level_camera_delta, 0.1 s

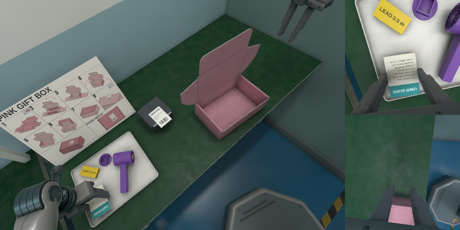R 377 439 555, 0 100 0, 56 0 -83, 35. L -361 654 12, 0 100 0, 85 -1 53, 70. Base. Camera 1441, -10 87 48, 99 12 0

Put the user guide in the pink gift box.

R500500500 L500475500500500500498 B500500500
